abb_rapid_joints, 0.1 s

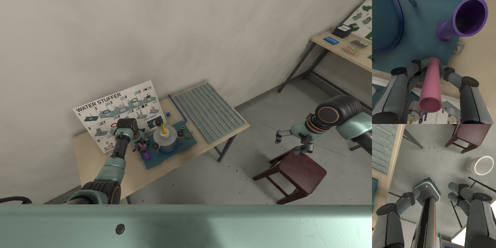R joints -9 65 119 64 -94 146, 378 -415 1092, 1 0 -100, -50 -87 0, 56, tips 0 -37 145, 12 36 146, -12 36 146. L joints 14 4 67 6 -81 -46, 485 256 839, 0 -4 -100, -71 70 -3, 13, tips 0 16 145, 12 -15 147, -12 -14 147. Torso joints 906. Base. Head 0 57. Camera 122 -2 1654, 54 0 -84, 0 -100 0
T_ROB_R: MoveAbsJ [-8.7,65.3,119.1,63.8,-93.6,146.1], vmax, fine, tool0;
T_ROB_R: g_MoveTo 56.3;
T_ROB_R: Set_thumb [0.0,-37.3,145.3];
T_ROB_R: Set_index [11.5,35.9,146.3];
T_ROB_R: Set_middle [-11.5,36.2,146.2];
T_ROB_L: MoveAbsJ [13.8,3.5,67.3,5.8,-80.9,-46.5], vmax, fine, tool0;
T_ROB_L: g_MoveTo 13.2;
T_ROB_L: Set_thumb [0.0,16.0,145.4];
T_ROB_L: Set_index [11.5,-14.6,146.9];
T_ROB_L: Set_middle [-11.5,-14.0,146.6];
Set_torso [906.1];
Set_base [0.0,0.0,0.0];
Set_head [0.0,57.4];

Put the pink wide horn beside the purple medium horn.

T_ROB_R: MoveAbsJ [-8.6,65.2,119.1,63.8,-93.7,146.1], vmax, fine, tool0;
T_ROB_R: g_MoveTo 56.4;
T_ROB_R: Set_thumb [0.0,-37.9,145.4];
T_ROB_R: Set_index [11.5,35.7,146.3];
T_ROB_R: Set_middle [-11.5,36.5,146.2];
T_ROB_L: MoveAbsJ [13.8,3.6,67.4,5.9,-81.0,-46.5], vmax, fine, tool0;
T_ROB_L: g_MoveTo 14.0;
T_ROB_L: Set_thumb [0.0,17.2,145.4];
T_ROB_L: Set_index [11.5,-15.7,147.0];
T_ROB_L: Set_middle [-11.5,-15.0,146.6];
